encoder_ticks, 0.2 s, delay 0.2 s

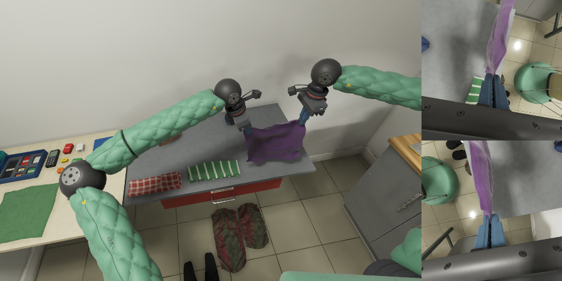R joints 132 63 -113 116 -63 89 -33, 641 -324 1032, 1 13 -99, 99 -11 0, 2. L joints 105 26 -83 105 -68 78 -16, 668 -111 1031, -5 -37 -93, -99 12 0, 2. Torso joints 456. Base. Camera 145 148 1645, 64 -13 -75, -28 -96 -7
3549,2763,765,3366,1329,3064,1673,2,3237,2347,1108,3241,1277,2938,1861,2,456,0,0,2048

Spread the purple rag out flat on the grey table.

3550,2766,766,3370,1329,3065,1675,0,3238,2348,1109,3245,1278,2938,1863,0,456,0,0,2048
